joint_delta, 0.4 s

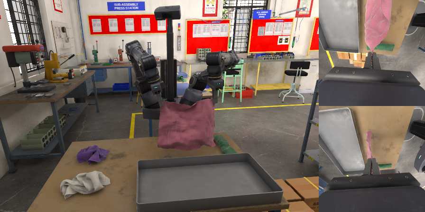R joints -11 35 0 68 -5 77 101, 553 -127 332, 0 26 -97, -100 0 0, 2. L joints 14 47 57 67 -58 99 -52, 550 166 333, -1 9 -100, -100 -1 0, 2. Torso joints 578. Base. Camera 1583 -213 665, -95 7 -32, 8 100 -3

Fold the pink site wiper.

R512524496522501453488498 L519528499525477465512498 B500500500
